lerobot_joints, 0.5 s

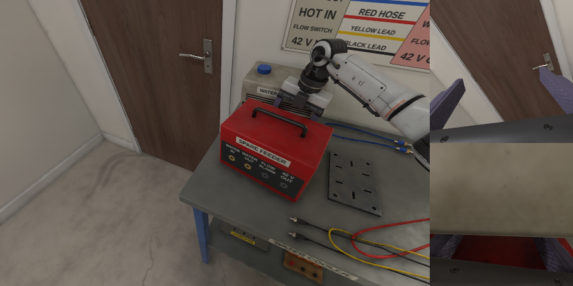R joints 73 32 -60 56 -107 93 59, 615 -278 928, 5 13 -99, -64 -75 -13, 100. L joints 79 70 -11 137 -108 90 28, 424 291 1395, 98 -13 -15, -17 -93 -31, 128. Torso joints 395. Base. Head -5 46. Camera 150 -6 1365, 69 -6 -72, -8 -100 0
{"right_j1.pos": 73.1, "right_j2.pos": 31.9, "right_j3.pos": -60.4, "right_j4.pos": 55.8, "right_j5.pos": -107.1, "right_j6.pos": 92.9, "right_j7.pos": 59.5, "right_grip.pos": 78, "left_j1.pos": 78.8, "left_j2.pos": 70.2, "left_j3.pos": -10.6, "left_j4.pos": 137.0, "left_j5.pos": -107.9, "left_j6.pos": 90.4, "left_j7.pos": 27.9, "left_grip.pos": 100, "t1.pos": 394.5, "forward.pos": 0.0, "left.pos": 0.0, "turn_left.pos": 0.0, "pan.pos": -4.6, "tilt.pos": 45.9}

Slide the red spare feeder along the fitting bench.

{"right_j1.pos": 72.0, "right_j2.pos": 33.2, "right_j3.pos": -60.2, "right_j4.pos": 60.5, "right_j5.pos": -106.8, "right_j6.pos": 93.4, "right_j7.pos": 62.6, "right_grip.pos": 78, "left_j1.pos": 78.7, "left_j2.pos": 70.3, "left_j3.pos": -10.4, "left_j4.pos": 137.1, "left_j5.pos": -107.8, "left_j6.pos": 90.3, "left_j7.pos": 27.9, "left_grip.pos": 100, "t1.pos": 394.5, "forward.pos": 0.0, "left.pos": 0.0, "turn_left.pos": 0.0, "pan.pos": -4.6, "tilt.pos": 45.9}
